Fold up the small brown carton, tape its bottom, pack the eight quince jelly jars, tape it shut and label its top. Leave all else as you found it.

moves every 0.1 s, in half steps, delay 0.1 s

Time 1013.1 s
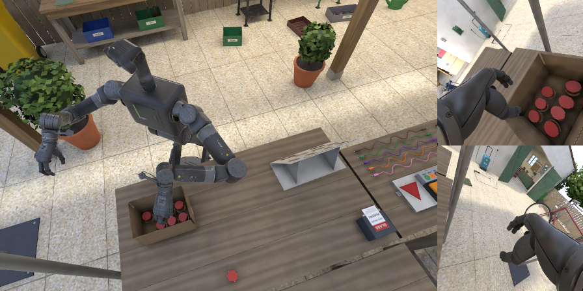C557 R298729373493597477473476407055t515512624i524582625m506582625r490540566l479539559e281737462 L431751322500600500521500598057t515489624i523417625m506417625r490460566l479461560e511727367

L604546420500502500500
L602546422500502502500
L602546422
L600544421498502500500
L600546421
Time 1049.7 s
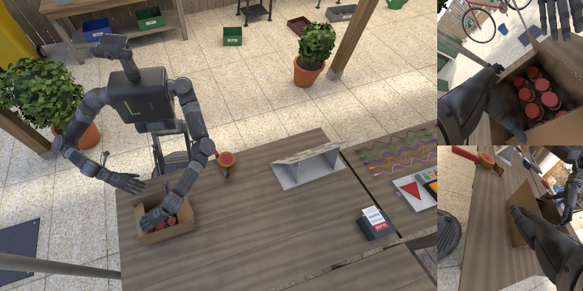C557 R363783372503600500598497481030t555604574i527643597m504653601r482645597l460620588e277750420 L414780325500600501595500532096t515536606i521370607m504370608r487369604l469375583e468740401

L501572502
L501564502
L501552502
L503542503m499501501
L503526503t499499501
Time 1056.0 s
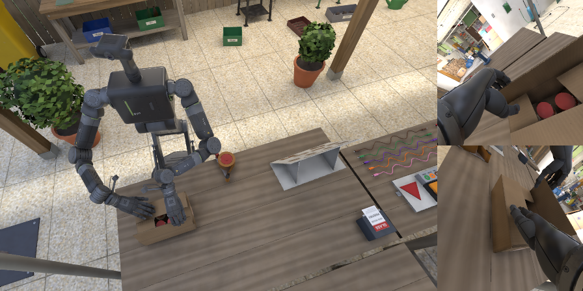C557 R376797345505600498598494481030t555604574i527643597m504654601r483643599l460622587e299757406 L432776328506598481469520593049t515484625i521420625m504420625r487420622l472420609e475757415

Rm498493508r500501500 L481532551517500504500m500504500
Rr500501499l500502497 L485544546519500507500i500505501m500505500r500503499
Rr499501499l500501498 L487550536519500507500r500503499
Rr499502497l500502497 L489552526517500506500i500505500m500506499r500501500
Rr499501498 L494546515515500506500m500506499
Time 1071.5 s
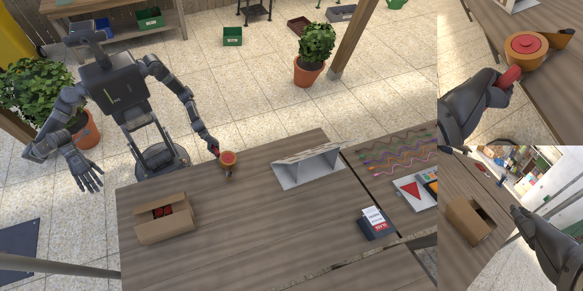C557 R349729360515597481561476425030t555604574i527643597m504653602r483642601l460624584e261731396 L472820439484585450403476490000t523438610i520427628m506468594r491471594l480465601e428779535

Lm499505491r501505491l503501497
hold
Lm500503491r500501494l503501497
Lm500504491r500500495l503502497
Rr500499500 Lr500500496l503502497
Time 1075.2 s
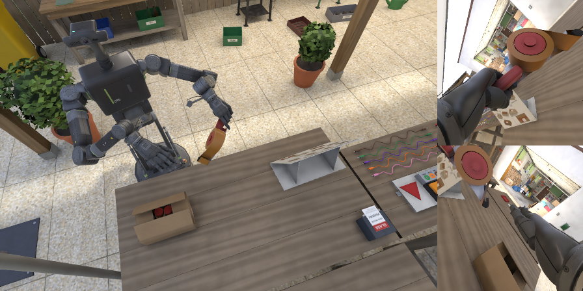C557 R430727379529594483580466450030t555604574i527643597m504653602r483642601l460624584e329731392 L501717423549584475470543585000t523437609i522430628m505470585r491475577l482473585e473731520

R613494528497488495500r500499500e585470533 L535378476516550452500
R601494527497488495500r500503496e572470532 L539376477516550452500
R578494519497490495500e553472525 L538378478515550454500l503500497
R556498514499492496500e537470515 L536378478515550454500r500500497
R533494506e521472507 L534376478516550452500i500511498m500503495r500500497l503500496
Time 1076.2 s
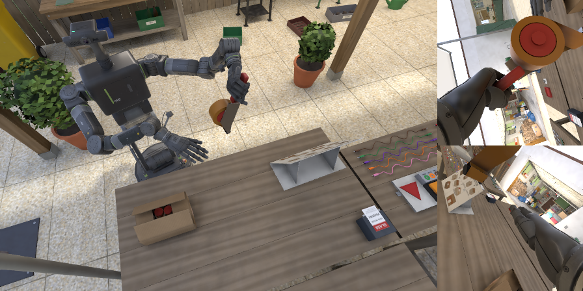C557 R456726385534593484583463459030t555604574i527643597m504653602r483641602l460624584e347721399 L522661411569546444562501578000t521434605i522430627m505471584r491474575l481473581e472691496

L509458496506516485500
Rr500503496 L502478500
hold
Lt500484484i499514497
L496496501501500504500
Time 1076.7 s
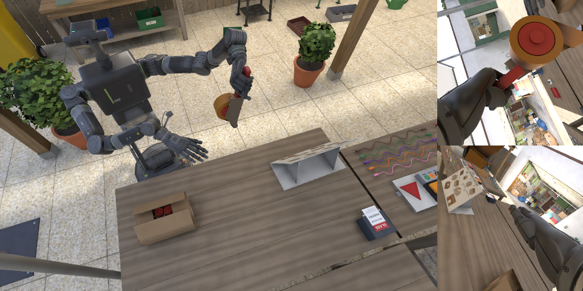C557 R456726385534593484583463459030t555604574i527643597m504653602r483642601l460624584e347721399 L524656410568542440568494573000t522433604i522430627m505471584r491474575l481473581e469684493

Lm501504492
hold
hold
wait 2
R496496499 L491496504501500504500
L489498503
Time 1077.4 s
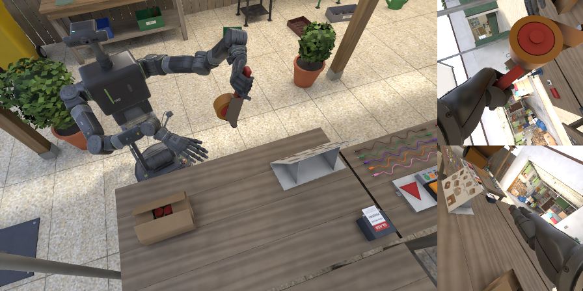C557 R456726385534593484583463459030t555604574i527643597m504653602r483642601l460624584e347721399 L524656410568543440568495573000t522433604i522430627m505471584r491474575l481473581e469683492

L489498503
R494496501 L491498504
hold
hold
hold
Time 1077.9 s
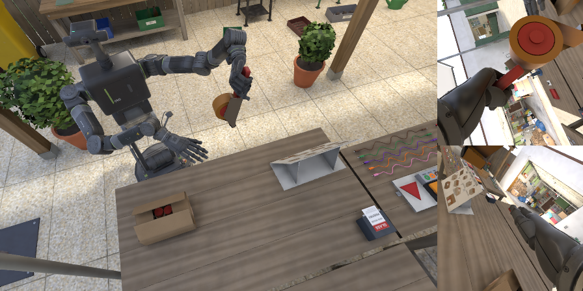C557 R456726385534593484583463459030t555604574i527643597m504653602r483642601l460624584e346721399 L523656410567544441568495573000t522433604i522430627m505471584r491474575l481473581e469684493

B501499497
B503494486
B505486469
B506478452
B508472439
B509468432
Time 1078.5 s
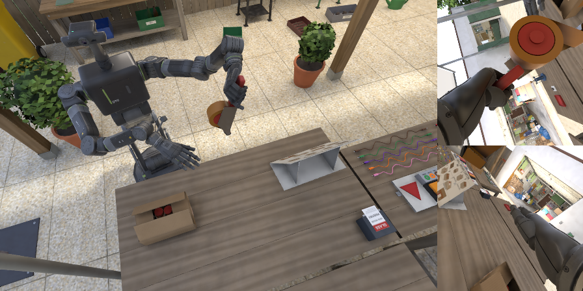C557 R441726370532593480579463451030t555604574i527643597m504653602r483642601l460624584e328722393 L510657388561544434575495566000t522433604i522430627m505471584r491474575l481472581e462684471

B509467431
B508470437
R503494511498498500500 B507477449
R507494512 B505484463
B502492482
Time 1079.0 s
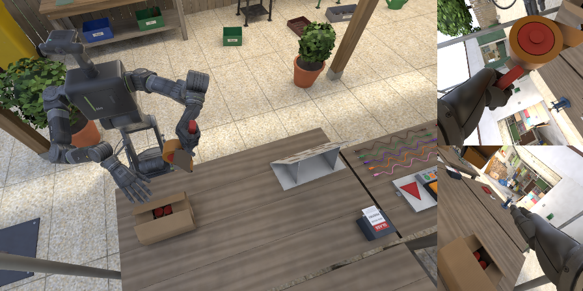C557 R399726341528593474566462435030t555604574i527643597m504653602r483642601l460624584e298721389 L470656344545544423587495548000t522433604i522430627m505471584r491474575l481472581e445684438

hold
hold
hold
hold
hold
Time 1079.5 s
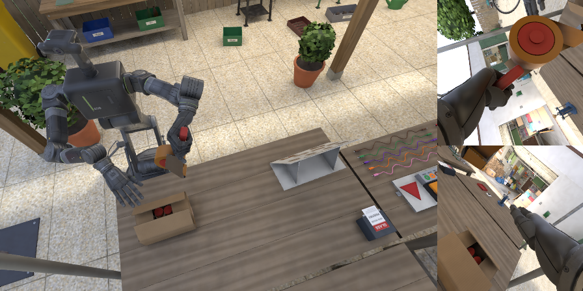C557 R398726340527593473566462435030t555604574i527643597m504653602r483642601l460624584e297721389 L469656342544544422588495547000t522433604i522430627m505471584r491474575l481472581e444684437

hold
hold
hold
hold
hold
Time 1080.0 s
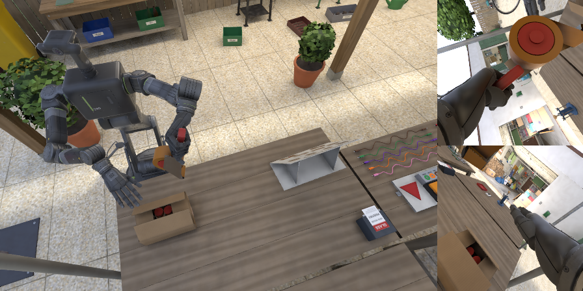C557 R396726340527593473565462434030t555604574i527643597m504653602r483642601l460624584e297721389 L467656341544544422588495547000t522433604i522430627m505471584r491474575l481472581e444684437

hold
R496504501e507512504 L493500502
R496516501e513532507 L493512502e492518492
R497532503e518554509 L495530503e491538485
R497546503e518566509 L496546501e494554484
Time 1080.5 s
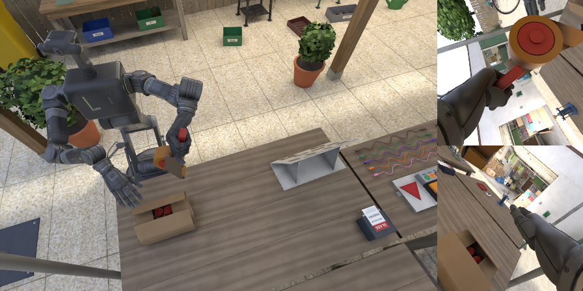C557 R396728340527593473565462434030t555604574i527643597m504653602r483642601l460624584e299727390 L467658342544544422588495547000t522433604i522430627m505471584r491474575l481472581e444688436

R498552501e515568508 L498550501e497558487
R498548501e513562505 L495546503e498552489
R498542501e512556503 L495540503e498546491
R496538501500500500500e512552501 L495536503e498542491
R496540501e510552500 L495536503e498542491
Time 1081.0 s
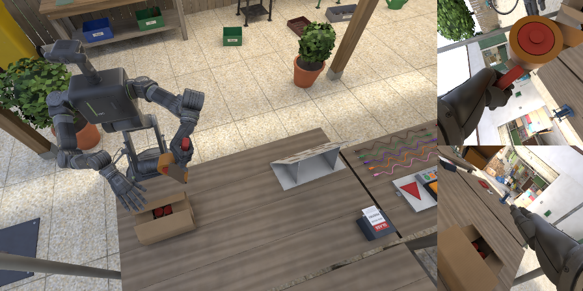C557 R397740339527593473565462434030t555604574i527643597m504653602r483642601l460624584e301743391 L468671341544544422588495547000t522433604i522430627m505471584r491474575l481472581e444702434

R497536503r500499500e511550498 L495536503e498540489
R497540503r500503496e511554498 L495540503e498546489
R498540501e513556499 L497538503501500502500e498546489
R498542501e513556499 L495538503e500546490
R498538501e513554497 L495534503e500544490
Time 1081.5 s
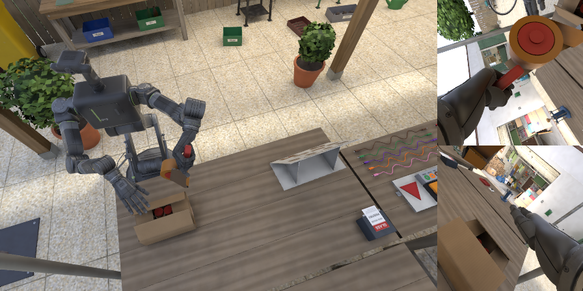C557 R397751339527593474566462434030t555604574i527643597m504653602r483642602l460624584e303756391 L468682341544544422588495547000t522433604i522430627m505471584r491474575l481472581e444714431

R497536503e515558498 L495536505e501546488
R497528503e517554496 L497526505e499540485
R497514505e517540498 L496512507e497524489
Re512518501 L494496507e498508493
hold
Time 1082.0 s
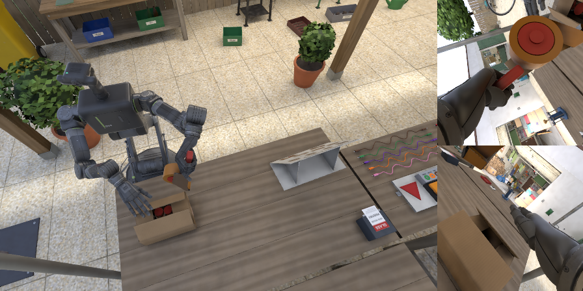C557 R397758340527593474565462434030t555604574i527643597m504653602r483642601l460624584e306768390 L468689341544544422588495547000t522433604i522430627m505471584r491474575l481472581e444723429

hold
hold
L498500501
hold
R505508503e500496500
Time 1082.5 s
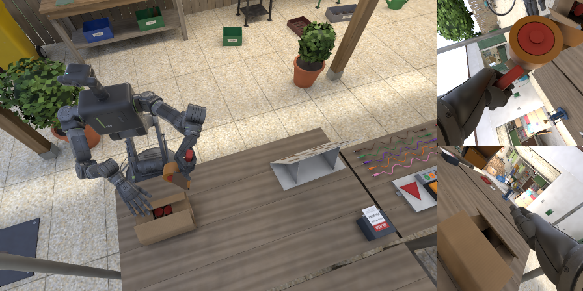C557 R396758340527593474566462434030t555604574i527643597m504653602r483642601l460624584e306768390 L467688342544544422588495547000t522433604i522430627m505471584r491474575l481472581e444722429

R515520508e497494497
R526534511e493490494
R534546512500502500500e496486493
R542552512e501482494
R544558515e509482496
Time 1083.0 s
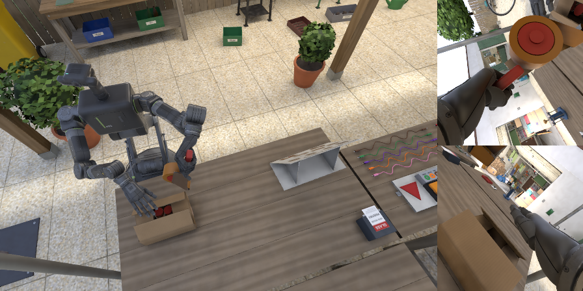C557 R403766341526593473565463434030t555604574i527643597m504653602r483642601l460624584e305765389 L467688342544544422588495547000t522433604i522430627m505471584r491474575l481472581e444722429

R542560514r500499500e511486498
R538564513499502498500r499503496e510486500
R525568508e502492499
R511570505497500497500e495496497
R502574500497500497500e488502497
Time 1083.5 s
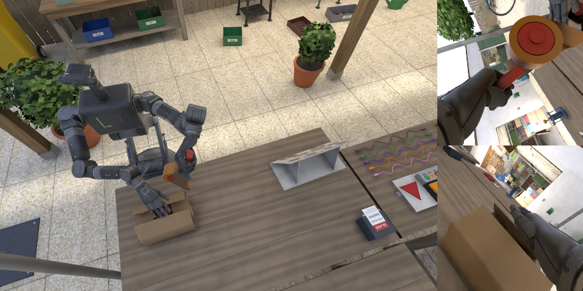C557 R412782344526592472564462434030t555604574i527643597m504653602r483642602l460624584e306762388 L468688342544544422588495547000t522433604i522430627m505471584r491474575l481472581e444722429

R500576502497500495500r500503496e492502498
R498576501e496500499
R496578501e502502500
R496572499t498501501r500503496e507510506
R496564499i499499501e510520511
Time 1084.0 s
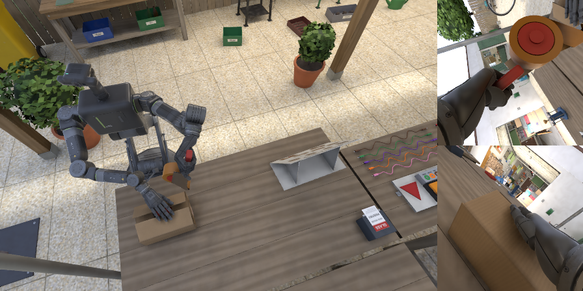C557 R413801344529591470563458435030t555604573i527644596m504653602r483643600l460624584e304763388 L467688342544544422588495547000t522433604i522430627m505471584r491474575l481472581e444722429

R498552501t499500501r499502496
R495544503501500502500t501498502r499502496
R495530503r499501497
Rt504497503r499500498
Ri499497503r500497501
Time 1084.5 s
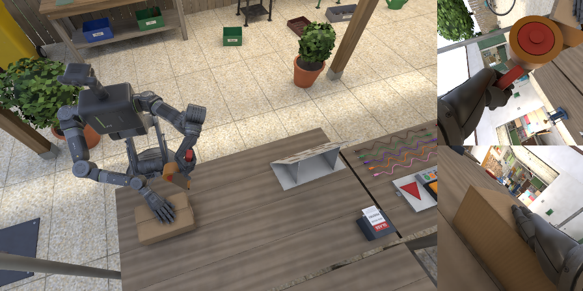C557 R413808343531590469563457435030t552605573i527645595m504655600r482646596l460624584e305767389 L467688342544544422588495547000t522433604i522430627m505471584r491474575l481472581e444722429

Rt504497503m501498503r499499498
Rt504497502i500497504m501497503
Rt504497502i500497504m501496504
L496498501
Ri499496505m500495505r500499501 L484512498500494502500
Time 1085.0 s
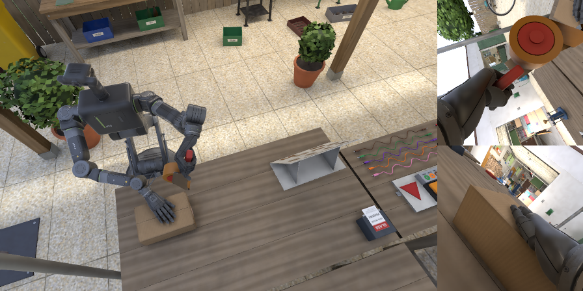C557 R413808343531590470563457435031t554604574i527645595m505656599r482646593l460625583e305767389 L467689342544544422588495547000t522433604i522430627m505471584r491474575l481472581e444722429

Ri499495505m500496505r500499502 L469532492499488504500
Ri499495506 L449556483499480506500
Ri499495506r500499503 L434572476498476508500
Ri499495506m500495506 L424586473498472508500
Rm500494507r500498503 L420588472498470508500
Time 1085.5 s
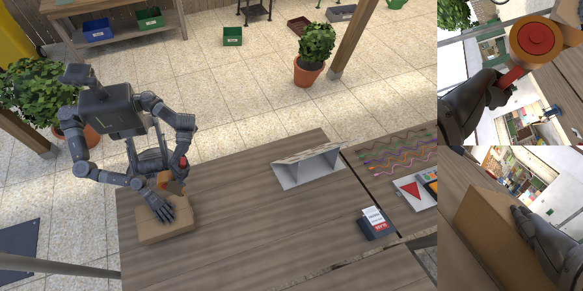C557 R413808343531590470563457435031t554604574i527645595m505655600r482646595l460625583e305767389 L457701338554544428581498559000t522433604i522430627m505471584r491474575l481472581e445741427

Rr500498503 L413582470497472505500
Rm500494507 L401570466497476503500
Ri499494506m500493507r500498503 L391546465500484500500
L383524465502492499500e444514453
Ri499494506m500493507r501498503 L377508464503498495500e436500449
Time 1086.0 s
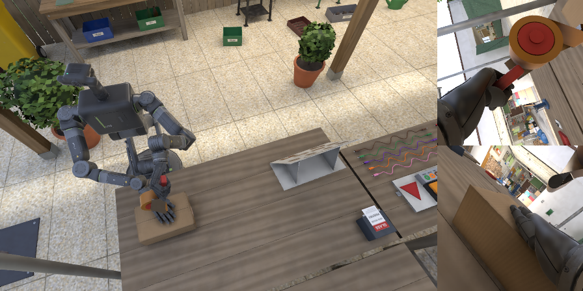C557 R413808343531590469563456435030t555604575i527644596m505654601r482646596l460625583e305767389 L435719330566543439568500574000t522433604i522430627m505471584r491474575l481472581e436753421

Rr501497503 L375504463504500493500
Rm500493508r501497504 L379500464504500493500
Ri498494506 L379500466504500493500
Rm499493508 L379502464502502492500
Ri498494507 L377504464502502492500
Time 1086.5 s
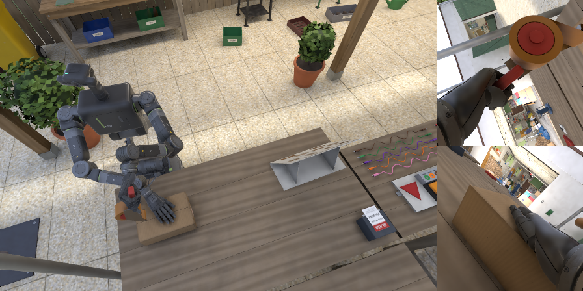C557 R413808343531590469563456435030t555604575i527643596m505654601r482646597l460625583e305767389 L405720321570540441567492574000t522433604i522430627m505471584r491474575l481472581e419749409

Ri498493507r500498502 L385522466504500493500
Rt502499501i499494507 L392544469504500491500
Rm500493508 L417576476505500487500
Rt503498500r501497503 L440598483505502487500
Rm500493507 L467602492505502489500
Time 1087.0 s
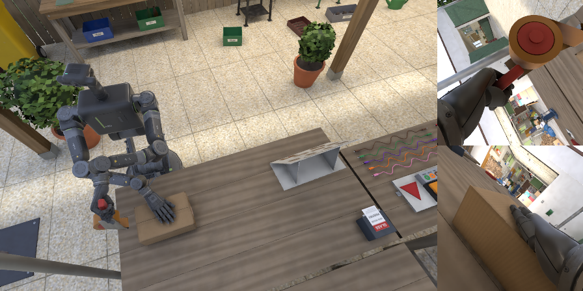C557 R413808343531590469563456436030t555604574i527644597m504654602r482646597l460625583e305767389 L380732313574534442565483574000t522433604i522430627m505471584r491474575l481472581e404752405

Rt503498501i499494506m500494506r501497504 L483590496502502490500
Rt505497501 L494570501501500494500
Rm499492507 L498552501501500496500
Rt503498501r500498502 L500528502
Rt504498502
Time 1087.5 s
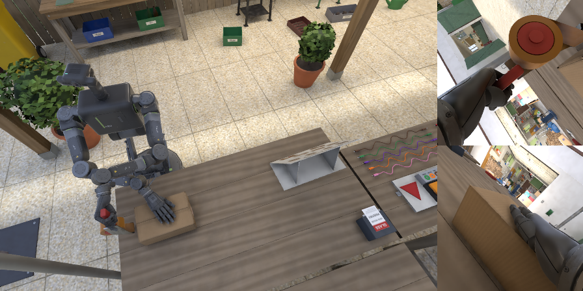C557 R413808343531590469563456436030t556603574i527643597m504653602r482645597l460625583e305767389 L377751312576529442564476573000t522433604i522430627m505471584r491474575l481472581e404762407

Rt503498502 L501496502501500502500
Rt496501502m500494507r501497503
Rt495500502 L500496502
Rt495500502m500493508r501496503
Rt495500502
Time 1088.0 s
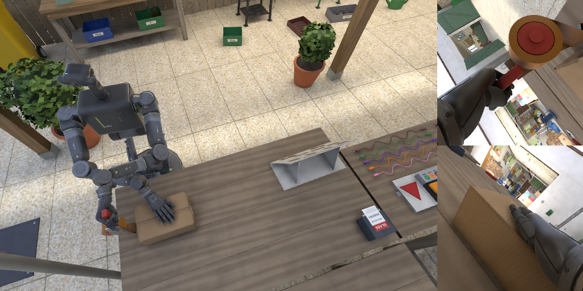C557 R413808343531590469563456436029t555604574i526643597m504653602r482645597l460625583e305767389 L377751312576529442564476573000t522433604i522430627m505471584r491474575l481472581e404762407

Rt497500502r501496504 L500498500
Rt499500502i500495505m501493508
Rt498500502
Rt496500501r501496505 L500496500
Rt497500501i500496505m502494507
